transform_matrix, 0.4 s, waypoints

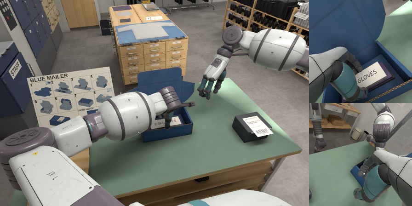R 736 -141 999, 0 0 -100, -42 91 0, 40, tips 22 28 153, 30 88 155, 6 88 154. L 734 83 870, -1 1 -100, -100 0 1, 50, tips 21 -22 153, 30 -93 155, 6 -93 155. Base. Camera 89 253 1535, 76 -14 -64, -21 -98 -3
right matrix: -0.907 -0.421 -0.003 0.736 -0.421 0.907 -0.003 -0.141 0.004 -0.002 -1.000 0.999; gripper: 0.040; thumb: 0.022 0.028 0.153; index: 0.030 0.088 0.155; middle: 0.006 0.088 0.154
left matrix: -0.004 -1.000 -0.006 0.734 -1.000 0.004 0.007 0.083 -0.007 0.006 -1.000 0.870; gripper: 0.050; thumb: 0.021 -0.022 0.153; index: 0.030 -0.093 0.155; middle: 0.006 -0.093 0.155
base: 0.000 0.000 0.000

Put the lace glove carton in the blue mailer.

right matrix: -0.907 -0.421 -0.003 0.736 -0.421 0.907 -0.003 -0.141 0.004 -0.001 -1.000 0.998; index: 0.030 0.087 0.155; middle: 0.005 0.088 0.154
left matrix: -0.004 -1.000 -0.004 0.734 -1.000 0.004 0.006 0.083 -0.006 0.004 -1.000 0.870; gripper: 0.056; thumb: 0.021 -0.018 0.153; index: 0.030 -0.097 0.155; middle: 0.006 -0.098 0.155
